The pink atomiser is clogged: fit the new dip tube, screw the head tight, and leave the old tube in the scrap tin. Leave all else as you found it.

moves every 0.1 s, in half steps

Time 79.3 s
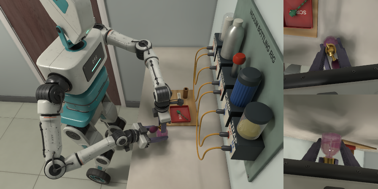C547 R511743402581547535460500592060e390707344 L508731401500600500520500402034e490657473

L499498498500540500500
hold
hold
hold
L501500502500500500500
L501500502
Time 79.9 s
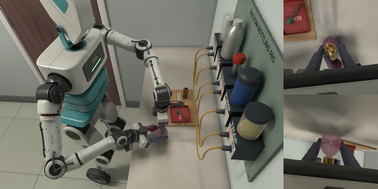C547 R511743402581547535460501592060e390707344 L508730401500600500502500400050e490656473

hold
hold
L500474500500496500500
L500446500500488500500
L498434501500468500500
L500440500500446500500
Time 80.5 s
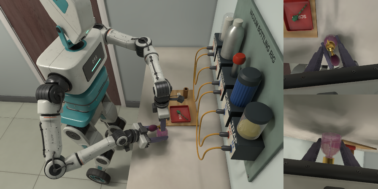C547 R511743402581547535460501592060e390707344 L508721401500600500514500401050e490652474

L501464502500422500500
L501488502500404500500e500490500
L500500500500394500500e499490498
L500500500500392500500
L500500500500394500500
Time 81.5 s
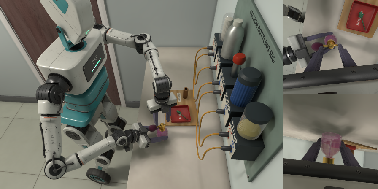C547 R511743402581547535460501592060e390707344 L508716401500600500590500544050e490648474

L500500500500394500500
L500500500500392500500e498494501
L500500500500392500500
L500500500500396500500
L499508498500406500500e498500501
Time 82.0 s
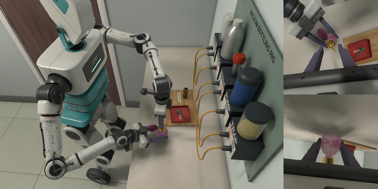C547 R511743402581547535460501592060e390707344 L508716401500600500511500599050e490647474

L500520500500422500500e500502503
L500544500500448500500
L498566501500474500500
L499558498500490500500
L500536500500498500472
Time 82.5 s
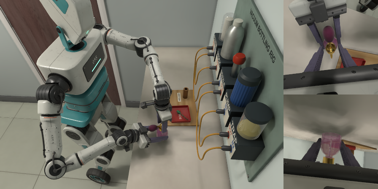C547 R511743402581547535460501592060e390707344 L508727401500600501469499595050e490653473

L500516500
hold
hold
L500500500
hold
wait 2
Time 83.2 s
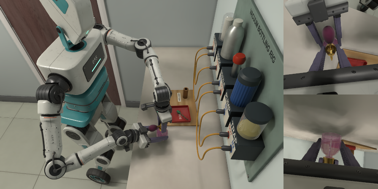C547 R511743402581547535460501592060e390707344 L508730401500600501469499595035e490654473

L500500500500528500500
L500500500498558501500
L500500500498582501500e504498502
L500500500500600500500
L499500498500608500500
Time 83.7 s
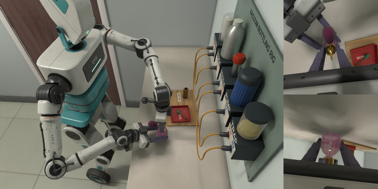C547 R511743402581547535460501592060e390707344 L508730401500600500526500596035e490654473

L499500498498610501500
L500500500498610501500e503500500
L500500500500608500500
L500500500500608500500
L499500498501606502500e497500500
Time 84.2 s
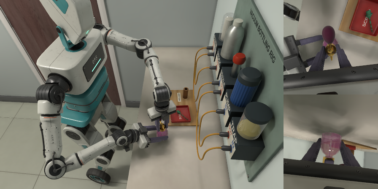C547 R511743402581547535460500592060e390707344 L508730401501600500593499537035e490655473

L499500498501592502500
L499500498500574500500
L499500498500556500500
R501500502500500500500 L500500500501544502500
L500500500501538502500
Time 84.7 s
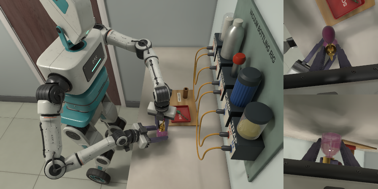C547 R511743402581547535461500592060e390707344 L508730401500600500593500464035e490656473

L498500501500536500500
L497500500500536500500
L499500498501538502500e496496498
L499500498501540502500
L498500501500538500500
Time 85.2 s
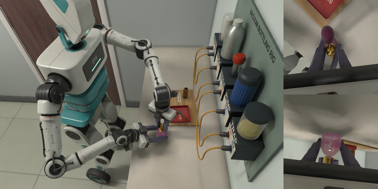C547 R511743402582547533462500593060e389708345 L508731401500600500576500435035e490655473

L498500501500530500500
R498500501 L500500500500520500500
L500500500500516500500
L500500500500514500500
R500498500500500500500 L500500500500500500500
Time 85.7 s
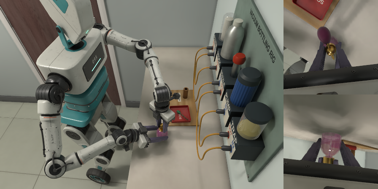C547 R511743402582547533462501593060e389708345 L508731401500600500563500423034e490656473

hold
hold
hold
hold
L500500500500518500500
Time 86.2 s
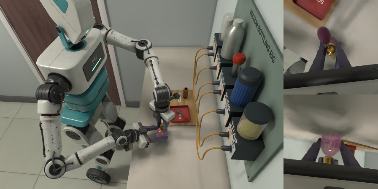C547 R511743402581547533462501592060e389707344 L508731401500600500563500423034e490656473

L500500500500534500500
L498500501500530500500
hold
hold
L498500501500506500515
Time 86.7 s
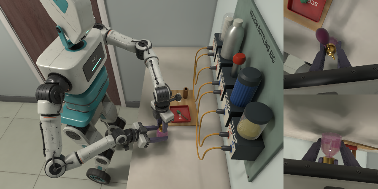C547 R511743402582547532464501593060e389709346 L508731400500600500552500415034e490656473

hold
hold
hold
L500496500
L500478500
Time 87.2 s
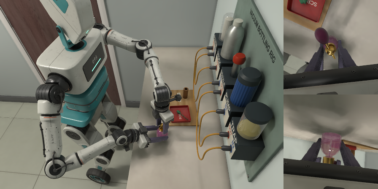C547 R511743402581548534462500592060e389707345 L508730401500600500550500414050e490656473

L500456500
L501434502
L500418500e498450501
L500420500e495452494
L500434500
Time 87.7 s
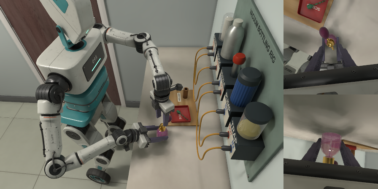C547 R511743402581547533462501592060e389707345 L508711400500600500550500413050e490646474

L498464501
hold
L500500500
hold
L500500500
R500494500
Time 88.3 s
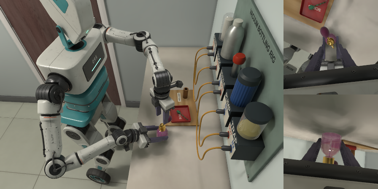C547 R511743402581547533462500592060e389707345 L508708401500600500550500413050e490644474

R500488497
R502482486500502500500
R506480471500506500500
R511480452502510499500
R517484432502514499500
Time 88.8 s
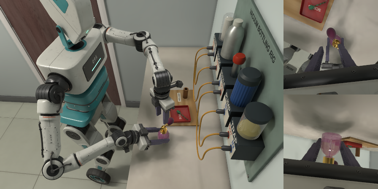C547 R513739394583547529467500594060e389705342 L508708401500600500550500413050e490644474

R521490412500518500500
R523496400500522500500
R524498395500524500500
R524500398500522500500
R525498396499522498500
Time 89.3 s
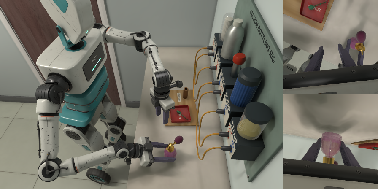C547 R519739367587548512486499599060e388701339 L508708401500600500550500413050e490644474

R524498398499522498500
R521500407500520500500
R517504422500518500500
R511510444499514498500
R508512464500508497500
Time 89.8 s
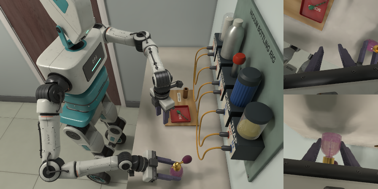C547 R524740347588548499502500600060e390700339 L508708401500600500550500413050e490644474

R504514482
R501514494
R498512501
R498508501498500501526
hold
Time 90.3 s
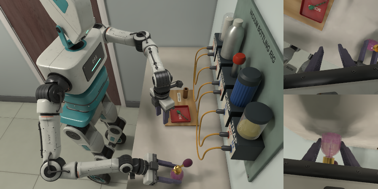C547 R525743344588547497503500600060e391701339 L508708401500600500550500413050e490644474

hold
hold
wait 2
R500502500
hold
hold
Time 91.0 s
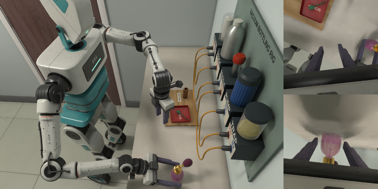C547 R525744344588548497503500600086e391701339 L508708401500600500550500413050e490644474

hold
R486492501e484504502
R468484501e466498498
R447472502e449480488
R431462501e434464482
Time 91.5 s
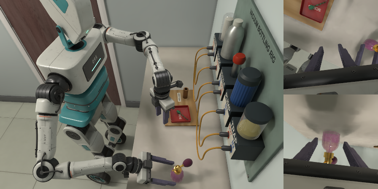C547 R518740345588548497503500600086e384700339 L508708401500600500550500413050e490644474

R424460502e427454479
R427462502e431450481
R442468503e446458488
R462478503e464468492
R481490502e482482496
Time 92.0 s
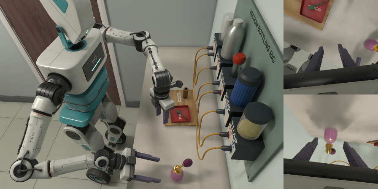C547 R500731345588548497503500600086e368689335 L508708401500600500550500413050e490644474

Re494494499
hold
hold
hold
hold
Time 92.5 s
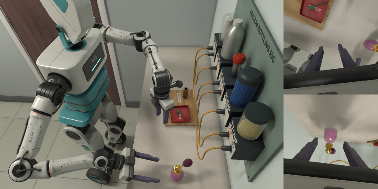C547 R500731345588548497503500600086e367688334 L508708401500600500550500413050e490644474

hold
hold
hold
hold
hold
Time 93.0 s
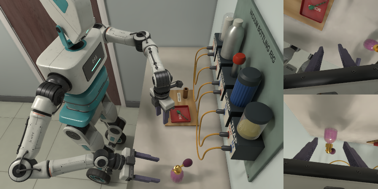C547 R500731345588548497503500600086e367688334 L508708401500600500550500413050e490644474

done
